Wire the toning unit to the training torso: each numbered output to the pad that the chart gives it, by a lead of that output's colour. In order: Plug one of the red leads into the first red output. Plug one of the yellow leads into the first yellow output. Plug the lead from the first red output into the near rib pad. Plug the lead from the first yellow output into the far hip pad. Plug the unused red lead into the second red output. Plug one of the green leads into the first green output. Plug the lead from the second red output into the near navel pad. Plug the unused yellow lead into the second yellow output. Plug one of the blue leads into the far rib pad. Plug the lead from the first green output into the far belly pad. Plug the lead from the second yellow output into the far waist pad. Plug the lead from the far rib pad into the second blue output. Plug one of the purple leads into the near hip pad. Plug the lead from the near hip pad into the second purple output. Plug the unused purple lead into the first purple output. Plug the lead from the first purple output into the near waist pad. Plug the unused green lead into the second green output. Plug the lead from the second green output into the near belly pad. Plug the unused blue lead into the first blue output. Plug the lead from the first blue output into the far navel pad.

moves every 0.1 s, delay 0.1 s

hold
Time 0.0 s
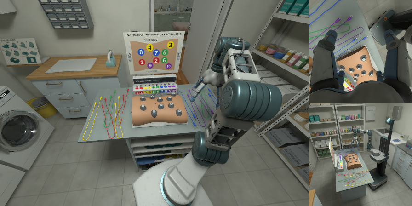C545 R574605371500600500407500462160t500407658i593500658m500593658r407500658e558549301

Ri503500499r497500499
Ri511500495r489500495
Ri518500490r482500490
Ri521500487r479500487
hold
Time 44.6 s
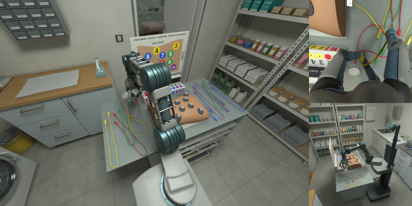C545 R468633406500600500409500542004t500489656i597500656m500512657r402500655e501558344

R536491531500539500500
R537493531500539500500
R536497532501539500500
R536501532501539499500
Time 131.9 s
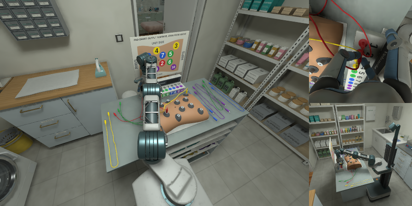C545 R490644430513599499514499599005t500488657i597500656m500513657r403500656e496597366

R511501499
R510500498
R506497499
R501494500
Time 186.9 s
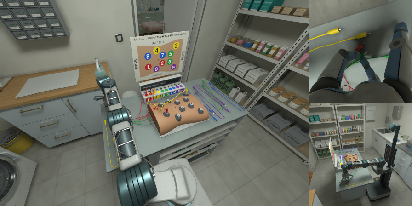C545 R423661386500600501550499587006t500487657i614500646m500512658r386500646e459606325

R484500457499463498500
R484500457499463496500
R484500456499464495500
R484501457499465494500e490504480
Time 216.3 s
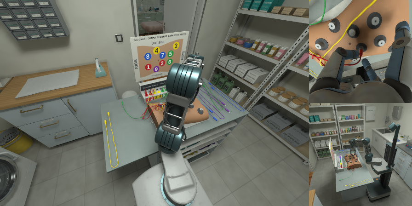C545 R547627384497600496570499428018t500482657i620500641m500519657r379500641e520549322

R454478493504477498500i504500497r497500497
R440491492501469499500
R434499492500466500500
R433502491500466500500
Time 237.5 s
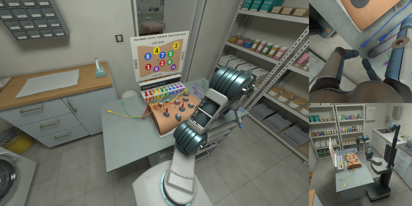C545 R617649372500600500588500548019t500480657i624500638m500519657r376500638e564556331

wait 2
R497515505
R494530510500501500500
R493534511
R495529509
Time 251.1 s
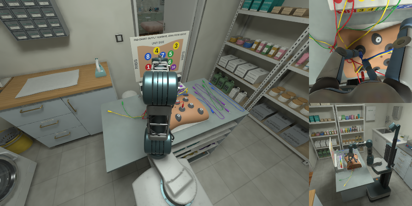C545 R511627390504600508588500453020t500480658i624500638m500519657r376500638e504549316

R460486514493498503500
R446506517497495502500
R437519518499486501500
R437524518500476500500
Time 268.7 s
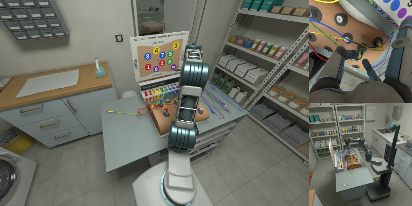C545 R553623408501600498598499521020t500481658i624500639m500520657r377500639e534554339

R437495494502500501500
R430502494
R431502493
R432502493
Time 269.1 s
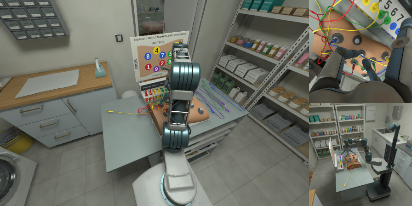C545 R525622405501600500598499521020t500480658i624500638m500520657r376500638e521551333

R432504494
R432507494
R432511493500497501500
R434516494500490501500
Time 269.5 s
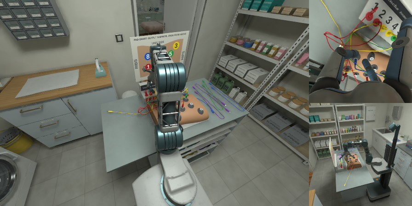C545 R496625402500600500598500522020t500480658i624500638m500520657r376500638e509552332

R435519494500482500500
R435520494500474500500
R434520494500468501500
R435520494500466501500
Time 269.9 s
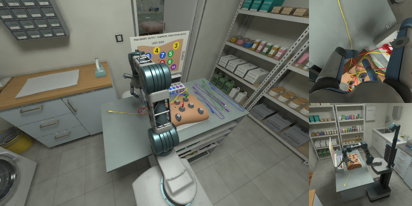C545 R467633399501600499584500555020t500480658i624500638m500520657r376500638e497555335

R435520494501466501500
R434520494501467501500
R435520494500467501500
R436520494500467500500
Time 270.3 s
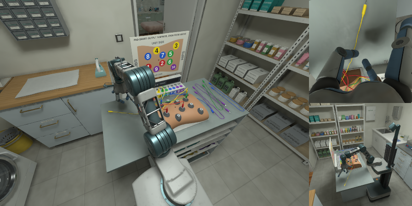C545 R439642397500600500547500588020t500480658i624500638m500520657r376500638e481562341

R440519494500469500500
R450515495501475501500
R466511497501482501500
R484505499500491501500
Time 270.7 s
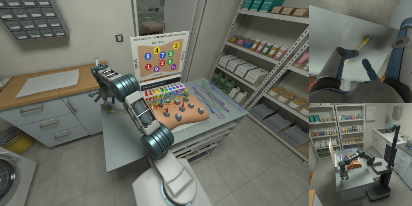C545 R418649394501600500510500599020t500480658i624500638m500520657r376500638e467572343

hold
hold
hold
hold
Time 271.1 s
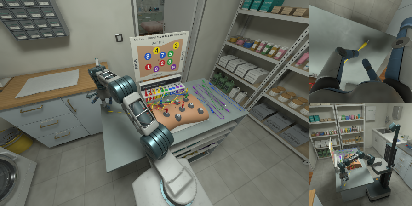C545 R416649394500600500508500600020t500480658i624500638m500520657r376500638e466573344

hold
R501499501
hold
hold
hold
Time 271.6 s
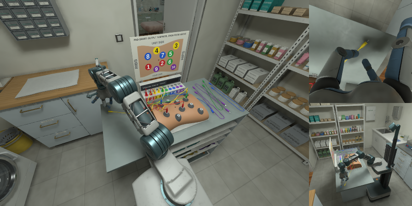C545 R417649395500600500508500600020t500480658i624500638m500520657r376500638e467573344

R494515500
R488530501501500500500
R487535501
R490530500
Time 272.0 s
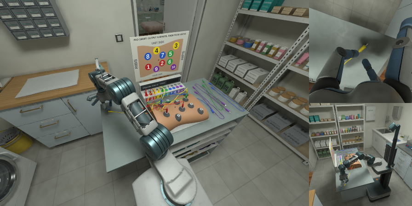C545 R413659395500600500508500600020t500480658i624500638m500520657r376500638e463578345

R495525500
R498521500
R499512500
hold
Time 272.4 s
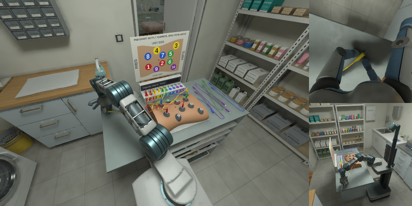C545 R411667395500600500508500600019t500481657i624500638m500520657r376500638e461581346

R500502500
hold
Rt500504500m500495500
hold
Rt500504500
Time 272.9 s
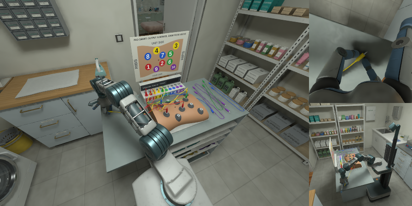C545 R411667395500600500508500600013t500484657i624500638m500516657r376500638e461581346

Rt500504500m500495500
Rt500504500
Rt500504500m500495500
Rt500501499m500498498
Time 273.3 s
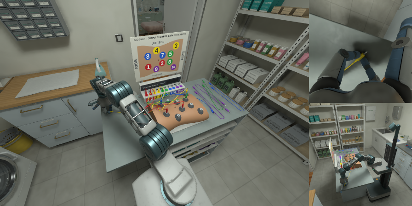C545 R411667395500600501508499600007t500487658i624500638m500513658r376500638e461581346

Rt500502498i498500502m500496497r502500502
Rt500504498i496500504m500494497r504500504
Ri495500504r505500504
Rt500503499i496500504r504500504
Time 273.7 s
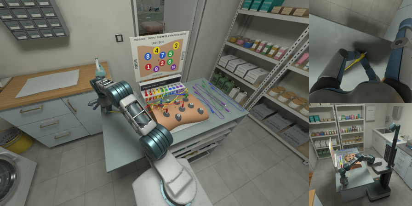C545 R411667395500600501508499600006t500488657i620500641m500513657r380500641e461581346

Ri496500503r504500503
Ri495500504r505500503
R501501500
R501498500i497500502r505500503
R500493500
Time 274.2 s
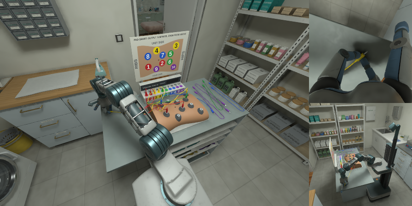C545 R411667395500600501508499600006t500487657i615500646m500513657r386500646e461581346

R500487497500499500500
R500484490500497499500i498500501r501500501
R500489474500491496500
R499496459500486494500
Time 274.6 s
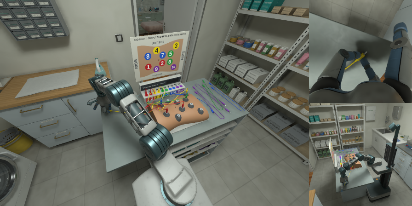C545 R411662392501600501505499600006t500487657i613500647m500513657r388500647e461577342

R499499451500484493500
R500500450500484494500e499483473
R501500450500484496500e504482474
R501500452500484498500
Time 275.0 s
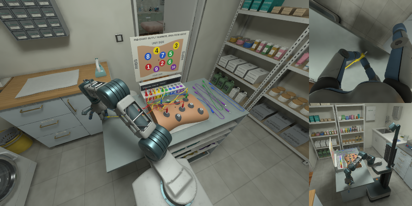C545 R411662371509600502481499598006t500487657i612500648m500513657r388500648e461569331

R500503457500486500500
R499508465500489500500
R495512479499494500500
R491513490
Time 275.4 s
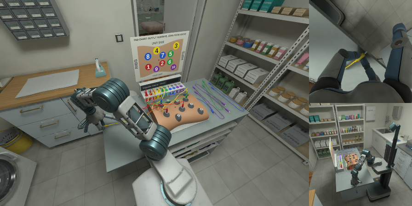C545 R411664355509599505463499593006t500487657i612500648m500513657r388500648e461565323

R491509496
R493504498500500500500
R495502498
R496502498
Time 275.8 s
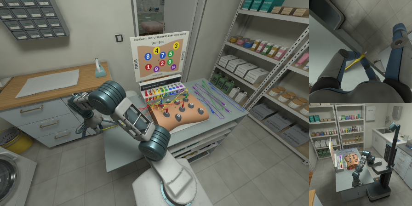C545 R408667353509599504462499593006t500487657i612500648m500512657r388500648e458567323

R497502499
R499502500
R500504501
R501505501
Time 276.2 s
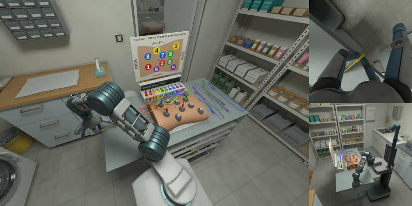C545 R407668352509599504462499593006t500487657i612500648m500512657r388500648e457567323

R501505500
R501506500
R501506501
R502505501
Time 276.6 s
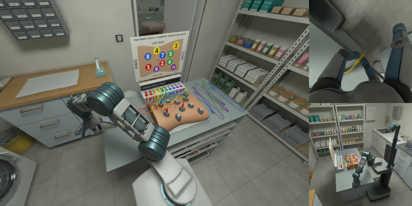C545 R406670352509599504462499593006t500487657i612500648m500513657r388500648e457568323

R506503503
R508501504
R507500503
hold
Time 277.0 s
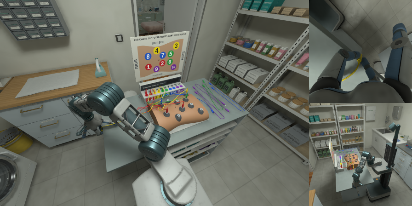C545 R408671353509600504462499592007t500487657i612500648m500513658r388500648e458568324

hold
Rt500506498m500492496r499500500
R504499502t500511494i499500501m500483490r500500501
R499495500t500518490i496500503m500473483r504500503
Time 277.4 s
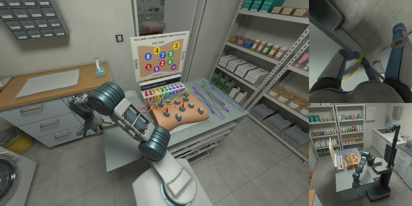C545 R408671353509600504462499592006t500487657i612500648m500513658r387500648e458568324

R493488498499501501500t500520488i494500504m500470480r504500502
R493472498498501505500i493500504
R502459501497503508500t500514492i493500504m500478486r505500503
R526460512498514507500t500511494i493500504m500482490r507500504
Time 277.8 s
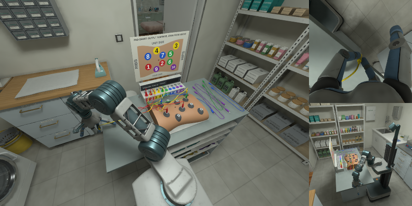C545 R406660352503600502464499593004t500488657i604500652m500512657r392500650e463563323

R547468521499525503500t500513492i493500503m500479487r508500504
R557473526499531501500t500515491m500476485
R559474526499532500500t500517490i497500501m500473483r505500502
R560475527499532500500t500519489m500471480
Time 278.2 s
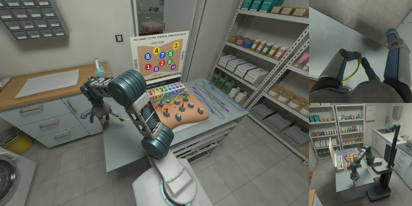C545 R428647362499600501505499600004t500488657i598500655m500512657r401500655e483554323

R561476528499532499500r502500501
R561476528500532499500
R560475528500532499500t500518489
R560475527500532499500
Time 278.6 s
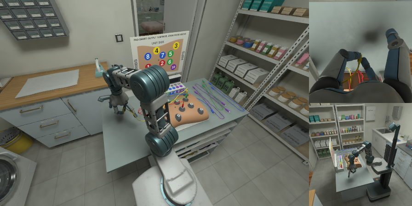C545 R454637374499600501551500586004t500489656i597500655m500512657r402500656e499550321

R560476527499532499500e529498499
R560476527499532499500
R560475528500532499500
R559476527500532499500
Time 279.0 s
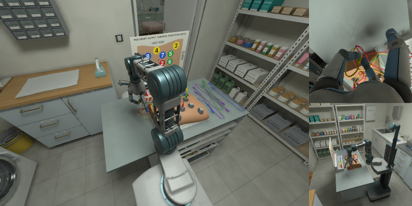C545 R479626385500600500585500553004t500489656i597500655m500512657r403500656e510549321

R559477527500532499500
R561481528500533500500
R561487528500533500500
R562498528500533499500
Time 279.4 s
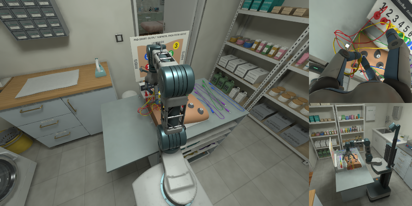C545 R506618397500600500600500506004t500489656i597500655m500512657r403500656e517550326

R559510527499532499500
R544527521496524501500
R527541514493514503500
R512541507494506503500
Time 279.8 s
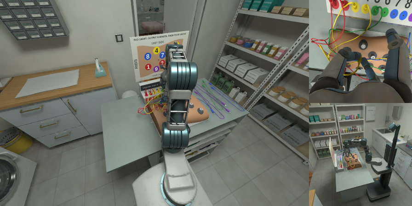C545 R525628406497600494596501471004t500489656i597500655m500512657r403500656e524553339

R503533502496502502500
R500518499498500501500
Rt500516491m500474483
Rt500514492i499500501m500477485r501500501
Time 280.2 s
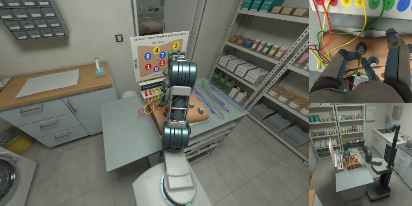C545 R526637407495599489595501469004t500489656i597500655m500512657r403500656e525555343

R499499500t500509496i498500501m500485492r502500501
R499500500t500508496i499500501m500486492r501500501
R499503501499500498500
R499505502497499497500i501500500
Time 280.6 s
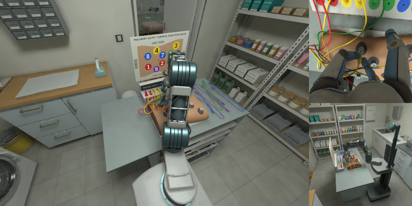C545 R526637407496599489595500469005t500488657i596500656m500512657r403500656e525556344

R498505501498499497500
R499504501
R500502499
R500502500
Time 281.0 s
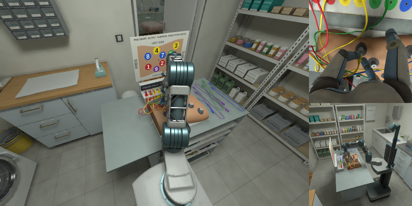C545 R526639407499599487595497470005t500488657i597500656m500512657r403500657e524556346

hold
R500501500
hold
hold
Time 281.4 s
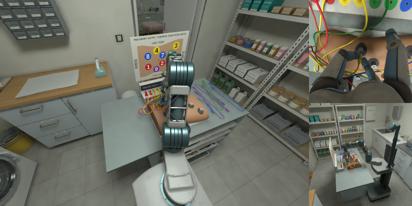C545 R526640407499599487595497470005t500488657i597500656m500512657r403500657e524557346

hold
hold
hold
R500500499
hold
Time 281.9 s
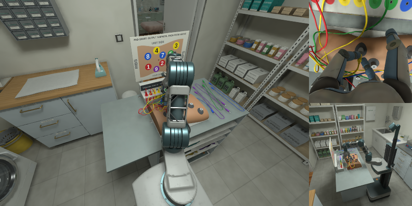C545 R526640407499599487595497470005t500488657i597500656m500512657r403500657e524556345

hold
hold
R500502500t500511494m500483490r499500499
R500504500499500501500
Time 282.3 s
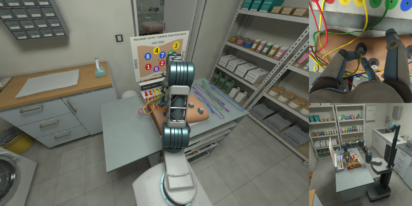C545 R526640407499599487595497470005t500488657i597500656m500512657r403500656e524556345

R500506500
R500506499500501500500t500513493m500479488
R499507498t500515491m500476485
R499507499500500500500t500517490m500472482
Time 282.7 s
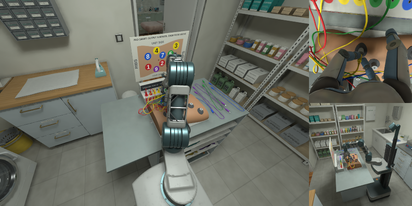C545 R525641407498599487595498469004t500489657i597500656m500512657r403500656e524557346

R500508500t500519488m500469479
R500509500t500521486m500466475
R499510500t500522486m500465474
R499511500
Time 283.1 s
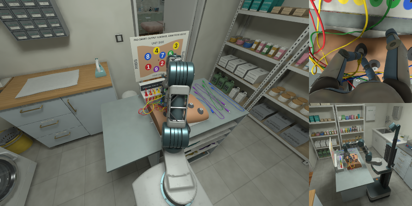C545 R526642407498599487595498469003t500490656i597500656m500512657r403500656e524557347

hold
hold
R499504498
R499501498
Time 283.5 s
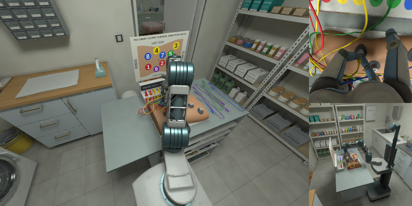C545 R526643407498599487595498469003t500489656i597500656m500512657r402500656e524557347

R499499499
R499498499
hold
hold
R500500500
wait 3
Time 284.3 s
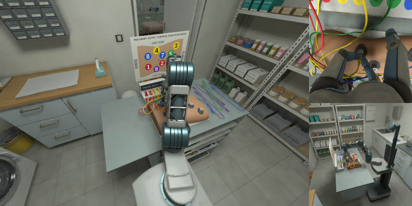C545 R526643407498599487595498469003t500489656i597500656m500512657r402500656e524557347

Rt500520487i501500499m500467476r499500500
Rt500511493i510500494m500479486r490500495
Rt500498499i515500491m500497497r485500491
Rt500492501i520500487m500507500r481500488
Rt500492502i518500487m500508501r481500486
Rt500493502i513500490m500507501r483500486
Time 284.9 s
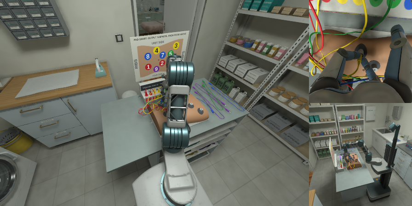C545 R526643407498599487595498469012t500484656i614500646m500515657r386500646e524557347

R500493499t500498501m500503501r487500487
R499479499r491500491
R499464497500499500500m500499500r498500497
R498455494501497500500r503500503
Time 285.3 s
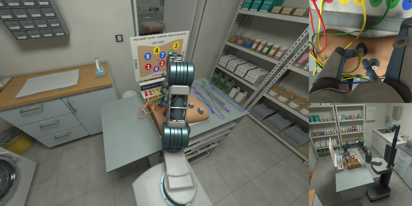C545 R525637406498599487595498469021t500480658i624500638m500520658r371500633e524556344

R496457484502490500500r505500505
R490469466504478500500
R487482451505469500500
R487490446506466501500r501500501e507490435
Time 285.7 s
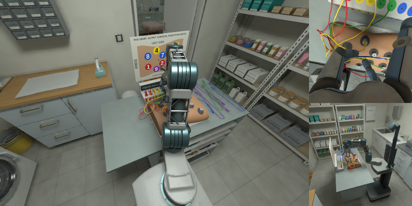C545 R522621396500600492600499492020t500480658i624500638m500519658r375500637e523550326

R488495450505468502500e510497440
R491497460503474502500e509501454
R493498474501482501500
R497500488500492501500
